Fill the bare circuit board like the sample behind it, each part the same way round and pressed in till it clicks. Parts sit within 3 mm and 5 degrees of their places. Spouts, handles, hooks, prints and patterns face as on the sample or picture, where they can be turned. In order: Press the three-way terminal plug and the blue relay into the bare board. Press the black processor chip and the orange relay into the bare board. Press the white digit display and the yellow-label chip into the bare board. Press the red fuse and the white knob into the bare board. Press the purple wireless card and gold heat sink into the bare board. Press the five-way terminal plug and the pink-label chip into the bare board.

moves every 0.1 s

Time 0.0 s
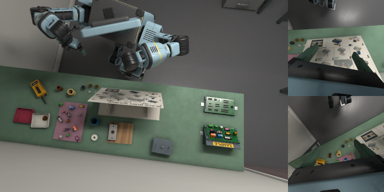C577 R391755379501600499592499461110e341738424 L478762340500600500592500461110e543728373

hold
R500498500 L500498500
R500494501e501495500 L500494501e500493502
R501488501e501489501 L500488501e500487504
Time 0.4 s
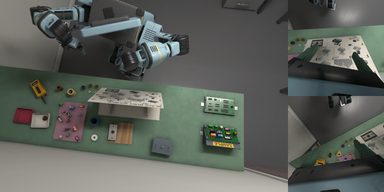C577 R391754379501600500592499461110e342737424 L478761340500600500592500461110e543727374

R501483501e502483503 L500483501e500481504
R500479501e503479503 L501479501e499479504
R500475500e504477503 L500475500499500500500e498477505
R500475500499500500500e505477503 L500474500e497477505
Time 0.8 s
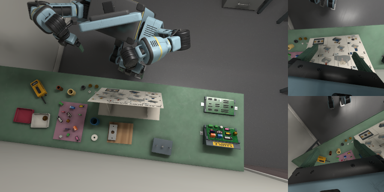C577 R391743380501600499592499461110e343728426 L478749341500600499592500461110e543718376

R500478500e504479503 L500477500500500500500e498479504
R500479500e503480503 L500479500e499480503
R500481500e503480502 L500481500e499480503
R500480500e503480503 L500481500e499480503
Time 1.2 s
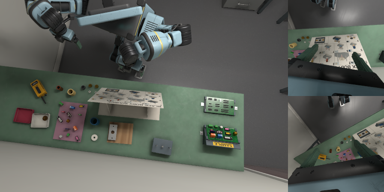C577 R391734380500600499592499461110e344719427 L478740341500600500592500461110e542709377

R500480500e503480502 L500481500e499480503
R500479500e503479503 L500479500e499479503
R500481500e502480502 L500479500e500479503
R500480501e502479502 L500479500e500478504
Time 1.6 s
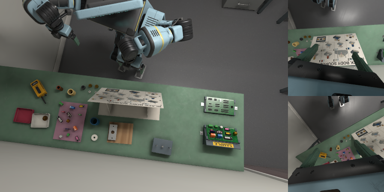C577 R391726380501600498592499461110e346710428 L478732341500600499592500461110e541700379

R500479501e503478503 L500479500e500477504
R500477500e504477503 L500477501499500500500e499476505
R500478500e503478503 L500479500e500477505
R500479500e503479503 L500479500e499477504
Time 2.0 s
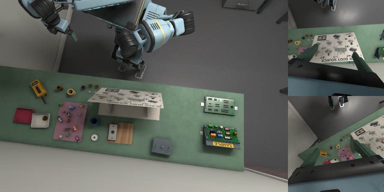C577 R391715380501600499592499461110e347701429 L478722341500600499592499461110e541690380

R500480500e503479503 L500480500e499477504
R500482500500500501500e503481502 L500481500e499477504
R500481500e503480502 L500481500e499476505
R500483499500500500500e502481503 L500484499e498476505
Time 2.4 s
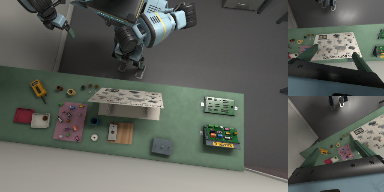C577 R391707380500600498592500461110e348692431 L478713341500600499592499461110e540679382

R499489498e501484503 L499490498501500500500e498479503
R499496497501500499500e500492501 L499496498e498488500
R499501498 L499501497501500500500
R499503499
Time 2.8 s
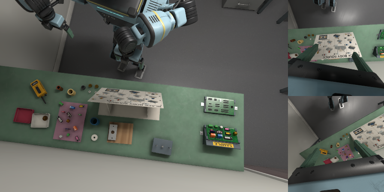C577 R391706379501600500592499461110e348688431 L478713340500600501592500461110e539674382

hold
hold
hold
B502499502
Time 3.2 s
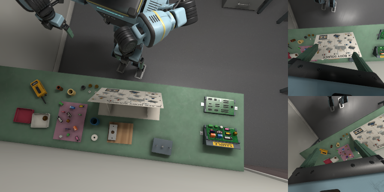C577 R391706379501600499592499461110e348688431 L478712340500600500592500461110e539674383

B508495509
B518489522
B530483534
B540478545
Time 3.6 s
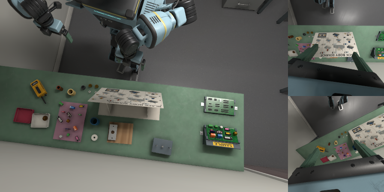C577 R390705369501600499595499468110e344688420 L479712336500600500595500468110e538674383

R497501496 B548474554
B553471560
B555470563
B556470564
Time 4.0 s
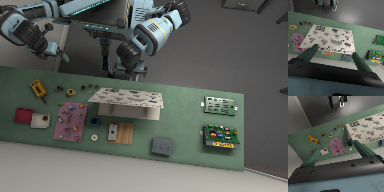C577 R388706340501600500599499486110e334688384 L481712324500600500599500486110e531674381

B554472562
B550474557
B542477548
B533481539
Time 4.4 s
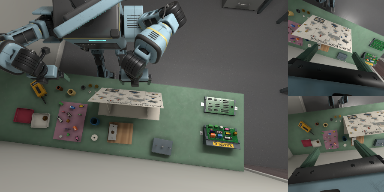C577 R391706314501600500600499502110e331688348 L486712314500600501600500502110e526674379

B523487527
B512493515
hold
hold
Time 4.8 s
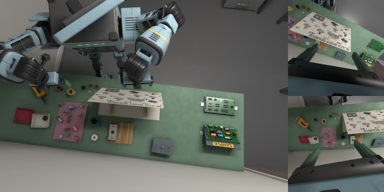C577 R393706309501600500600499506110e332688336 L488712312500600500600500506110e524674378

hold
hold
hold
hold
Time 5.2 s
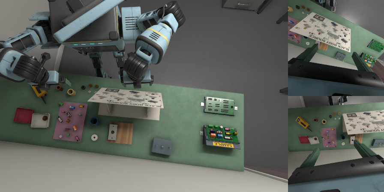C577 R393706309501600500600499506110e331688337 L488712313500600500600500506110e524674378

hold
hold
hold
hold
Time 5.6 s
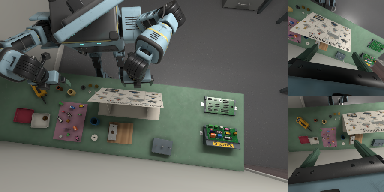C577 R393705309501600500600499506110e331688337 L488712313500600500600500506110e524674378

R499503498500500500460 L502503501500498500500
R498506497500501500460e497498503 L505506504500496500500e509506501
R497511494500502500460e494496505 L509511507500493500500e516511502
R496515492500502500460e493497505 L514516510500490500500e519512507
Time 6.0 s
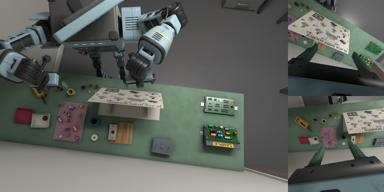C577 R392709307501600500600499504070e330687338 L490715315500600500599500514110e528676379

R494522488500503500460e491501503 L519522513500488500500
R492528485500503500462e489507499 L523528516500487500500
R491532483500503500500 L526532519500487500500
R490536481500503500500 L530536521500486500460e527519526
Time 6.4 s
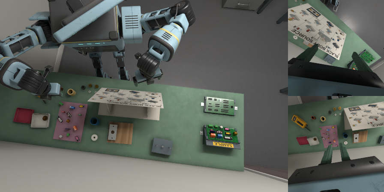C577 R389720302501600500600499500025e326690337 L499726321500600500595500531110e538683387

R490538480500503500500 L531537521500486500460
R489538480499503500500 L531537522500486500460
R489537480499503500500 L531537523500487500460
R490537480500503500500 L532537523500487500460
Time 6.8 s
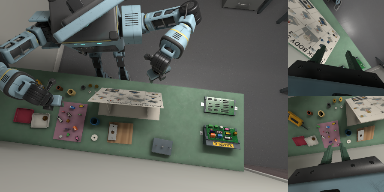C577 R383738292501600500600499495025e321699334 L514745332500600499586501552058e551696398

R490537480500503500500e496516493 L532537523501486500460
R490538480500504500500e495515495 L530538522501486499474
R491533482500503500500 L525534518501488499500
R491529485500502500500 L520529515500490500500
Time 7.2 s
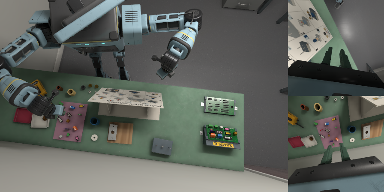C577 R380754284501600500600499490025e320706331 L526760341500600500574500567025e561721406

R491529484499502500500 L517529513501490500500
R491532483499503500500 L515533510501488499500e500568499
R491535482500503500500 L513536509501487499500e496549509
R490537481500503500500 L510537508501487499500e496531516
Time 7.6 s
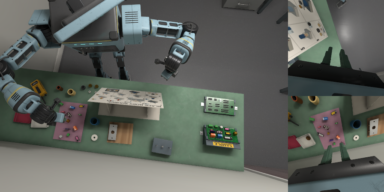C577 R375768276501600500599499486025e319713328 L531774345500600500561500579025e562750407

R490538480500503500500 L506537505500487499500e496519515
R489538480500503500500 L503537501500486500500e498509515
R490537480500503500500 L501535500500486500500e499501514
R490538480500504500500 L500532500500486500500e499501511
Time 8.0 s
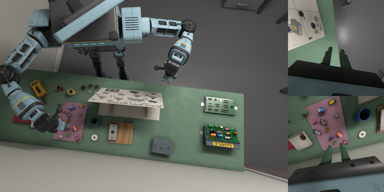C577 R371785267501600500598499481025e321722325 L532790346500600500543500590025e561755414

R490538480499503500500 L500527500500487499500
R490539481499503500500 L500522500500487500500
R491537483500503500500 L500516499499486500500
R492533485500503500500 L501510500500486500500
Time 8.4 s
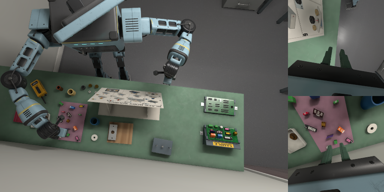C577 R367801259501600500597499477025e324731322 L532799346500600500524500597025e560757416

R494529488499503500500 L500505500500487500500
R495523491499503500500 L500502500500488500500
R497518495 L500501500500490500500
R499512497 L500500500500492500500
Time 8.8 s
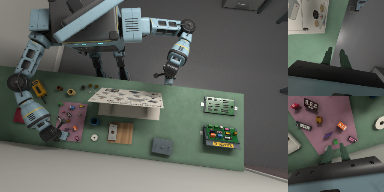C577 R365810256501600500596499474025e328738321 L533800346500600500507500600025e560757417

R499506499 L500500500500495500500
hold
R500501500
hold
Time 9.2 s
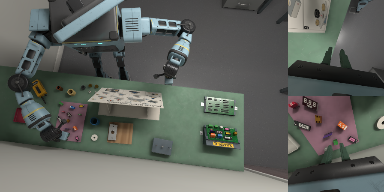C577 R365811256501600499596499474025e328739321 L532800346500600500504500600025e560757417

hold
R500502500
R499505500
R499510500
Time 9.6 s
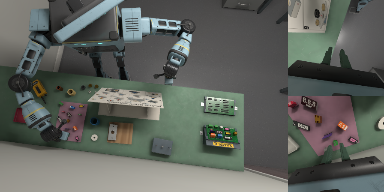C577 R365813256501600499596499474025e328739321 L533800346500600500504500600025e560757417

R500515500
R500517500
R500516500
R500512500
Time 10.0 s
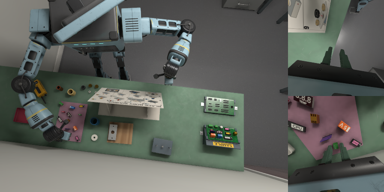C577 R365820255501600499596499474025e329743320 L533800346500600500504500600025e560757417

R500508501
R500503500
hold
R500500500
R500500500500500500475
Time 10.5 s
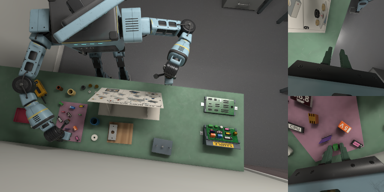C577 R365821255501600499596499474025e330744320 L533800346500600500504500600025e560757417

hold
hold
hold
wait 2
R500496500
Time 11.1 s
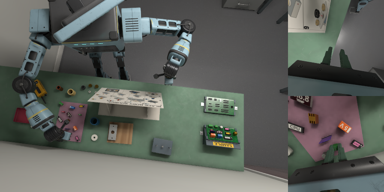C577 R365821255501600499596499474014e330744320 L533800346500600500504500600025e560757417

R500491500
R501483500500499500500
R502476501500498500500e497483500
R507468504500495500500
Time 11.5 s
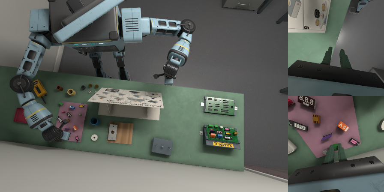C577 R365814256501600499597499475014e329740320 L532800346500600500504500600025e560757417

R513464507501491501500
R522469511501487501500
R530475514500484500500
R535485517500483500500
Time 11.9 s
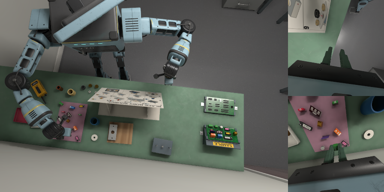C577 R372802259500600500599500490014e329732321 L532800346500600500504500600025e560757417

R537492518501483500500
R534497516501483500500
R527499513500484500500
R518501509500488500500
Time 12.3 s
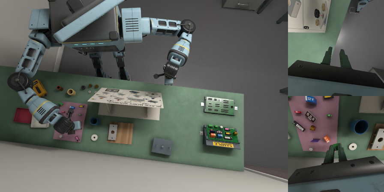C577 R388799267500600500598500518014e334731319 L533800346500600500504500600025e560757417

R511501505500493500500
hold
R501500501500499500500
hold
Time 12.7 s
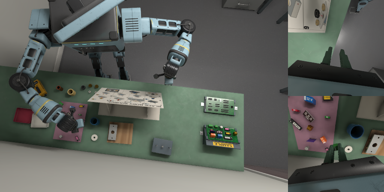C577 R391799269500600500597500525014e336731319 L533800346500600500504500600025e560757417

hold
B499500499
B495496494
B487490483
B477482471
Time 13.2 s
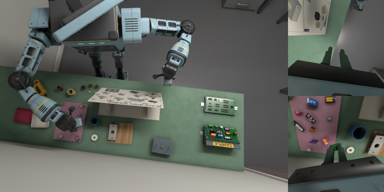C577 R387799271499600500597501523014e332731323 L530800345500600500506500600025e558757416

B467476460
B461472453
B457470448
B457470447
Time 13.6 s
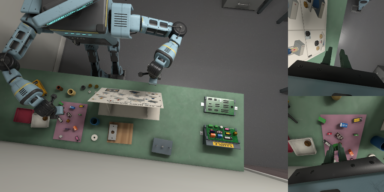C577 R354799292500600500600500509014e308731351 L506800346500600500520500598025e544757412

B459471449
B464474455
B470478463
B478484473
